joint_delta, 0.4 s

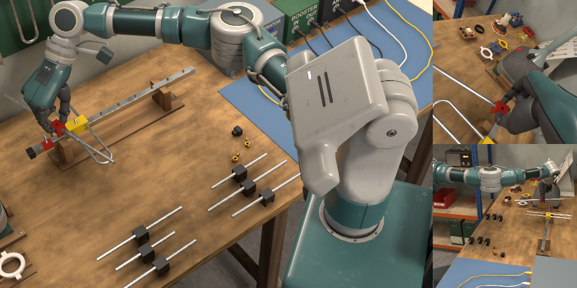R joints 88 43 -90 54 123 -71 -67, 661 -242 156, 1 0 -100, 31 95 1, 8, tips 15 31 124, 15 63 125, 6 45 62, -10 43 56, -22 42 51. Torso joints 613. Base. Camera 71 468 1086, 21 -62 -76, -95 -32 0

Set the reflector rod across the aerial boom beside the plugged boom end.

R517448423406542583561492t501515495i502485495m500500500r500499500l500500500 T502 B500500500
